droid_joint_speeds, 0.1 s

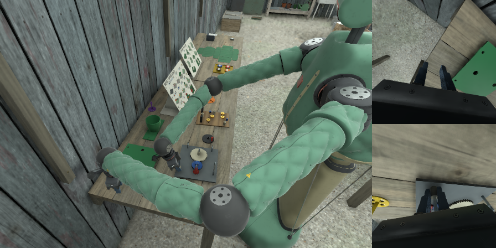R joints 65 -2 -92 69 82 -95 45, 674 243 33, -33 -17 -93, 47 -88 0, 16. L joints 79 51 -96 75 86 -73 44, 891 480 121, 0 0 -100, 33 -94 0, 30. Torso joints 810. Base. Camera 484 890 944, 17 -73 -66, -97 -24 2

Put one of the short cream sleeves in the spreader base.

[0.00, 0.00, 0.00, 0.00, 0.00, 0.00, 0.00, 0.72, 0.00, 0.00, 0.00, 0.00, 0.00, 0.00, 0.00, 0.73, 0.000, 0.000, 0.000, 0.00]
